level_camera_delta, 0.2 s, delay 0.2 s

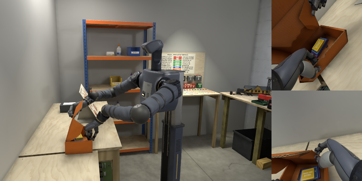R -410 440 1302, 1 57 -82, -100 -1 -2, 0, tips 12 46 119, 23 57 124, 7 63 124, -10 42 56, -22 42 51. L -271 551 1181, -1 100 -1, 100 1 -7, 0, tips 16 -38 123, 22 -51 124, 6 -47 123, -10 -43 56, -22 -42 50. Base. Camera 607, 0 20 98, 100 -1 0

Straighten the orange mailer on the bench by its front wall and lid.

R508502509500499499507t500495500i500504499m496506500r501500500l500499500 L502507503500501499501t502464480i497519489m498514490r500500500l501500500 B500500500
